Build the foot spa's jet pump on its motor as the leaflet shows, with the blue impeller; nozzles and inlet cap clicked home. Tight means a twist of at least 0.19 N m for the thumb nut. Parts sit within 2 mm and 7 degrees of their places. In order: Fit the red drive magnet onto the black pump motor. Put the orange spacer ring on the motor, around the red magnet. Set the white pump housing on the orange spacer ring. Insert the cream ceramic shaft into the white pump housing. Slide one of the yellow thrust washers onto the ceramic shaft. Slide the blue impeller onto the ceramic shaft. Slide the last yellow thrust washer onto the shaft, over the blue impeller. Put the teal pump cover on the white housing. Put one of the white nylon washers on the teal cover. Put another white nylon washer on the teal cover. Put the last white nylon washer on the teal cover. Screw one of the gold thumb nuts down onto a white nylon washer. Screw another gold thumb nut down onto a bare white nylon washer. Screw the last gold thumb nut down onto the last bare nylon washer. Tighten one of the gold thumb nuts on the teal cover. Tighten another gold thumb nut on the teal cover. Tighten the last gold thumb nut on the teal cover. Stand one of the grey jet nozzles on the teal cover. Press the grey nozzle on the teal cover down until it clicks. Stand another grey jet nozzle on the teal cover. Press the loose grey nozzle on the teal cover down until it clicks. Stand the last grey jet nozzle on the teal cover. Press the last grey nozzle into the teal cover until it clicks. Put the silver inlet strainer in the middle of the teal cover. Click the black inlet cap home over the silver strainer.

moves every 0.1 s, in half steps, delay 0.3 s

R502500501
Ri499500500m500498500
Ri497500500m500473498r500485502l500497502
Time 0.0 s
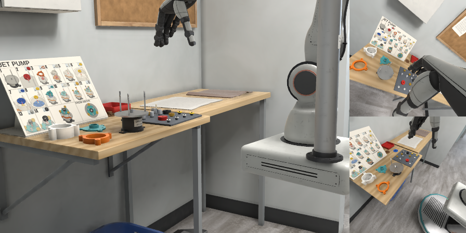C510 R500499619501600499428501569136t521485675i530648677m506649678r482650673l460647646e615442546

Ri494500500m501437479r501441491l502469509
Ri493500499m502425446r502417458l509424494
Rm503449440r503434425l510416453
Rm502481460r502473437l506450436
Rm501496486r501496470l501489454
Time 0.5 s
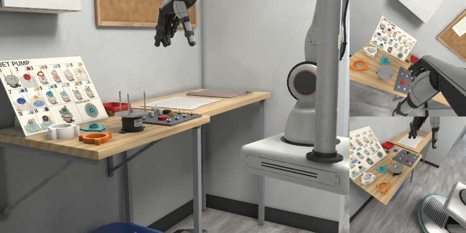C510 R500499619501600499428501569116t521484675i525648677m506596664r483603669l462623654e615442546

Rm500499491l500502481
Ri500501500r500500497l501501494
Rt500506501i500496500l501501496
Rt500511501i500490500
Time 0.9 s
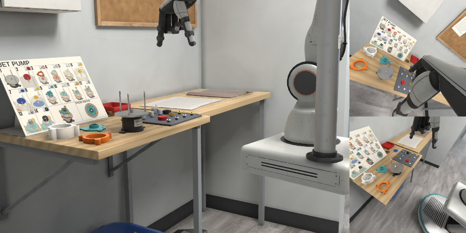C510 R500499619501600500428501569097t521484675i522643678m509562611r485557596l469554590e615442546

Rt500513501i500488500
Rt500513500i500489500
Rt500512500i500488500
Rt500512500i500489500
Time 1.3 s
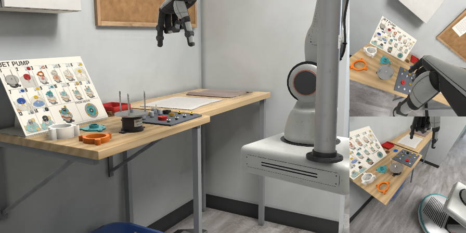C510 R500499619501600500428501569083t522494676i522635678m509562605r485557593l470556585e615442546

Rt500512500i500489500
Rt500511500i500488500
Rt500510500i500488500
Rt500510500i500488500
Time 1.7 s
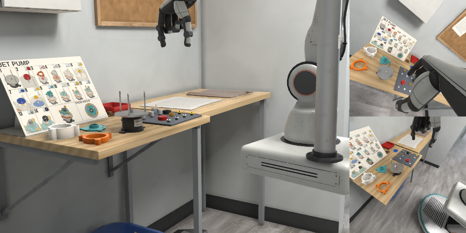C510 R500499619501600499428501569060t522510677i522620678m509562605r485557593l470556585e615442546

Rt500510500i500495500
Rt500509500i500496500
Rt500506499i500490498m500500499r500500499l500500499
Rt499500500i499498500m500500501r500500501l501500500
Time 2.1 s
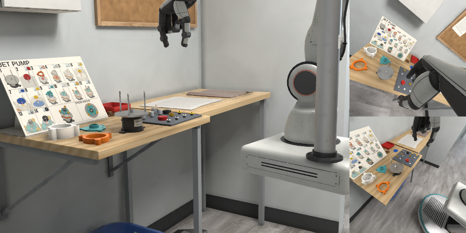C510 R500499619501600499428501569038t522523677i522604678m509562605r485557593l470556585e615442546

Rt500502500i500498500m500500501r500500501
Rt500501501i499504501
hold
hold
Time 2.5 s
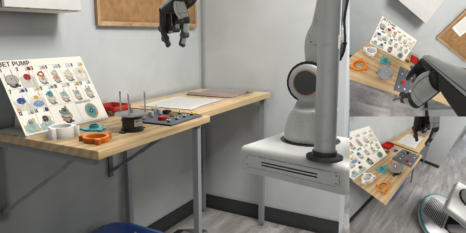C510 R500499619501600499428501569030t521529676i522600678m509561605r486557593l470556584e615442546

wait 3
R502498501
hold
hold
R503498499
B502498500
B509492500
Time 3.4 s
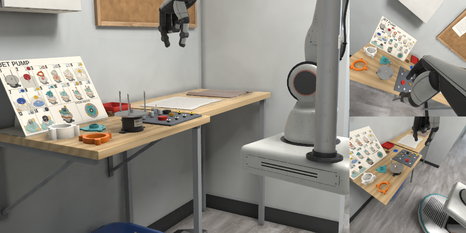C510 R500499620501600499428501569030t521531677i521602678m509561606r486557594l470556585e615442546

B517484499
B525477499
B532470499
B538464499
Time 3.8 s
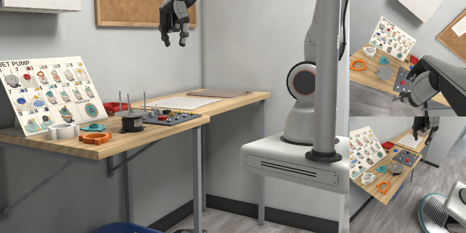C510 R500499624501600500428500569030t521531677i521602678m509561606r486557594l470556585e615442551

B542461498
B546457498
B548456498
B547457498
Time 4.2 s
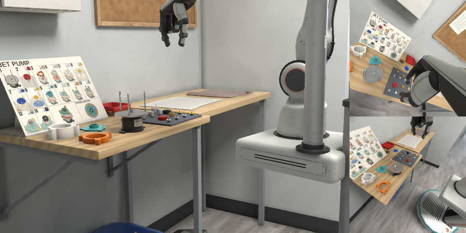C510 R500499647501600500428501570030t521531677i521602678m509561606r486557594l470556585e614442573

B546457498
B542461499
B538465499
B532471499
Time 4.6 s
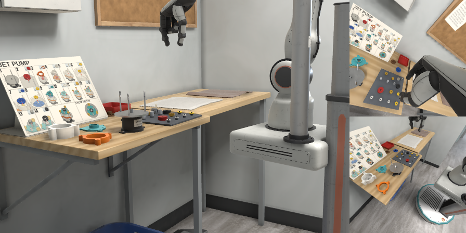C510 R498499676501600499428501570030t521531677i521602678m509561606r486557594l470556585e612442601

B525477499
B517484499
R502498496 B509492499
hold
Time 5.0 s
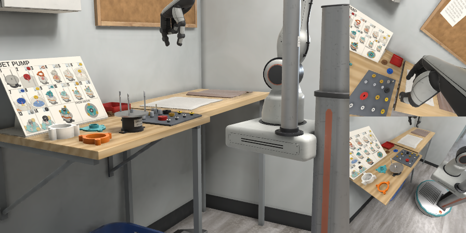C510 R497499697501600499429501570030t521531677i521602678m509561606r486557594l470556585e611442621

hold
hold
hold
R501500498
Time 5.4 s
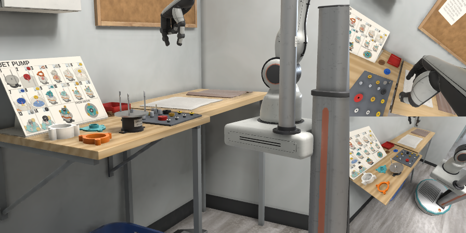C510 R497499699501600499429501570030t521531677i521602678m509561606r486557594l470556585e611442624

R496506489504498497500
R493518477508496493500
R489548462514492489500
R484574453517490488500
R483586448518490486500
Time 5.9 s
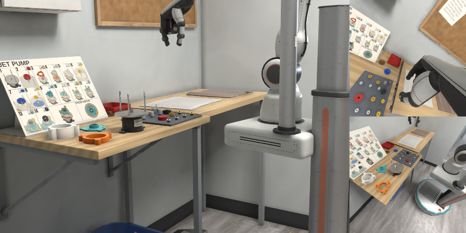C510 R497500698502600501428501570030t521531677i521602678m509561606r486557594l470556585e611442625

R482590445518490486500
R482590445519490487500
R483588448519490487500
R483590446519490489500
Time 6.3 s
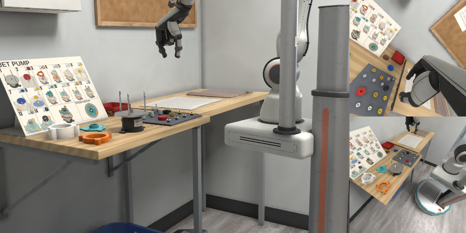C510 R494517688512598515423500564030t521531677i521602678m509561606r486557594l470556585e611441629

R485590447519492489500
R485592447519490489500
R484590449519490489500
R484590449519490489500
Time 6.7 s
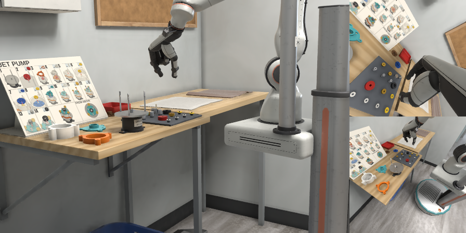C510 R491536677520593531419498559030t521531677i521602678m509561606r486557594l470556585e602440633

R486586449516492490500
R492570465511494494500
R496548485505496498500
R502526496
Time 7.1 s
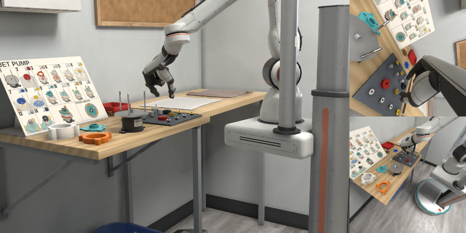C510 R487556666526584547415497552030t521531677i521602678m509561606r486557594l470556585e583441631

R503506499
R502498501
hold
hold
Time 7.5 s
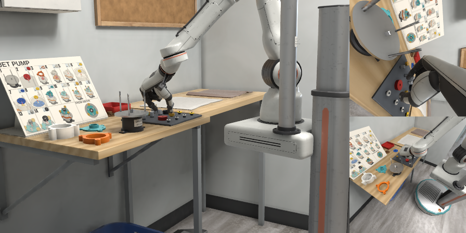C510 R486565663527582551414497551030t521531677i521602678m509561606r486557594l470556585e577442630

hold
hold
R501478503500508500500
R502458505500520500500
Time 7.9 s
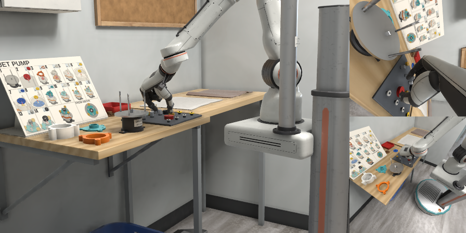C510 R486565663527582551414497550030t521531677i521602678m509561606r486557594l470556585e577442630

R501468507500538500500
R502490510501554498500
R500502513501562498500
R502502514501564498500
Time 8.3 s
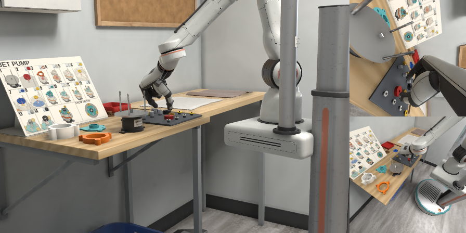C510 R486559664531582547420496560030t521531677i521602678m509561606r486557594l470556585e575443630

R504502515499564497500
R504504515499566497500
R506504516501564498500
R508504517501562498500
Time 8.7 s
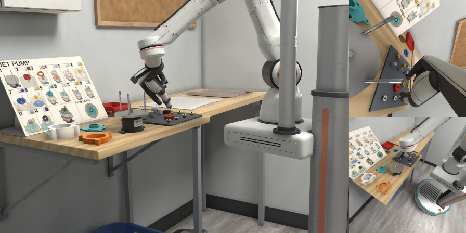C510 R488559665550582528455497589030t521531677i521602678m509561606r486557594l470556585e558449629

R508502517501562498500
R508502517499564497500
R510502516499564497500
R512504517499562497500
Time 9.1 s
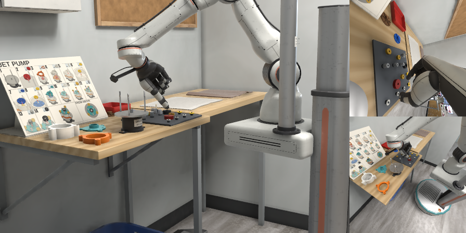C510 R489560667557582501502497600030t521531677i521602678m509561606r486557594l470556585e545456634

R513504515498564499500
R513502515498564499500
R515500516498564499500
R516502514498562499500
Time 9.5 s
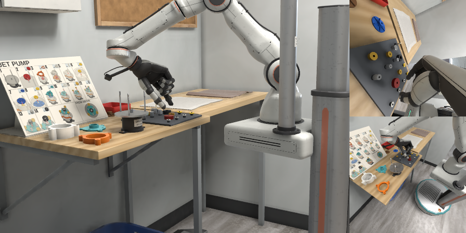C510 R490560668551582474549497587030t521531677i521602678m509561606r486557594l470556585e537463642

R516504512498562499500
R515510511498558499500
R512524508498540499500
R509534504498520499500
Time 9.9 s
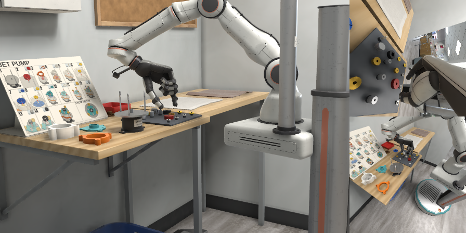C510 R491561670533582453584497554030t521531677i521602678m509561606r486557594l470556585e536466652

R504524500
R502508501
R504500502502500501500
hold
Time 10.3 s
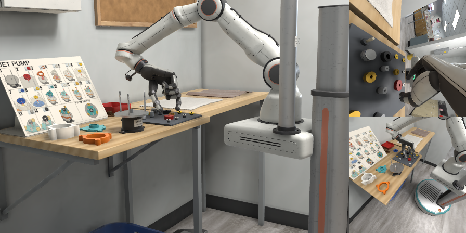C510 R492566671520581445595497531030t521531677i521602678m509561606r486557594l470556585e536469657

hold
hold
hold
hold
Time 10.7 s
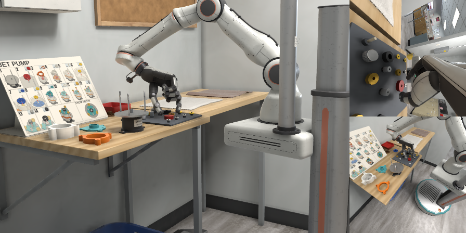C510 R492567671520581446595497531030t521531677i521602678m509561606r486557594l470556585e536469657

R503498499
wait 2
R501506498
R497516496
R498518499
R502516501
hold
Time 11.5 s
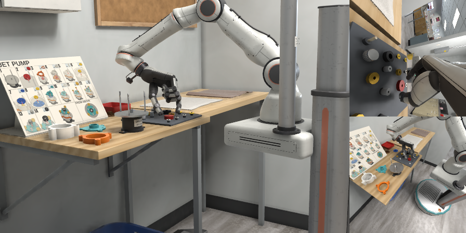C510 R492569670520581446595497531030t521531677i521602678m509561606r486557594l470556585e535470657

R503502499
hold
hold
Rt500507500i500493500
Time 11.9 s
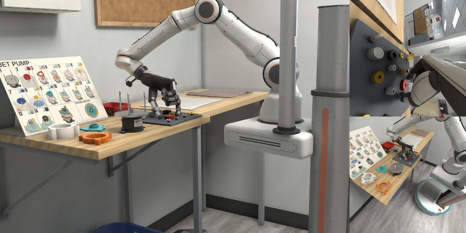C510 R492571671520581446595497530029t521531677i521602678m509561606r486557594l470556585e534470658

hold
Rt500507499i500493499
Rt501506499i500493499
Ri500498500
Rt501503499i500496499m500500499r500500499
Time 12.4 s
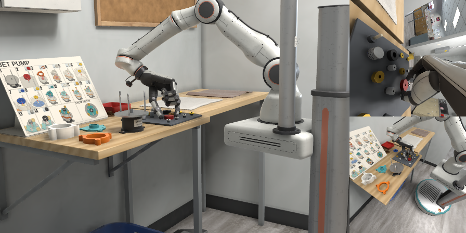C510 R492571670520581446595497531020t521538677i522596678m509561606r486557594l470556585e534470657

Rt501506498i501493498m500500496r500501497l500500497
Rt501509498i501489497m500499495r500500496l501500496
Rt501510498m500500495r500500496
Ri501491498m500500495r500500496l501501496
Rm500500496r500500496
